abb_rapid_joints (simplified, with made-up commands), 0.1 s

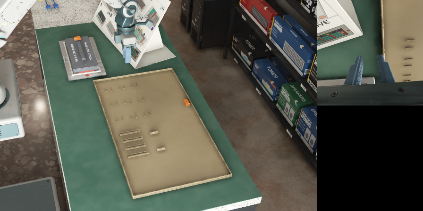R joints -10 39 6 96 -5 44 18, 587 133 75, 1 1 -100, -1 -100 -1, 26. Torso joints 550. Base. Camera 219 -1300 1105, 25 71 -65, 95 -30 4
MoveAbsJ [-9.7,39.1,5.9,96.5,-4.8,44.1,18.3], v10, fine, tool0;
g_MoveTo 26.0;
Set_torso [550.3];
Set_base [0.0,0.0,0.0];

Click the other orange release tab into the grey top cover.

MoveAbsJ [-4.5,41.7,5.7,91.3,-4.8,46.6,12.8], v400, fine, tool0;
Set_base [0.1,0.0,0.0];
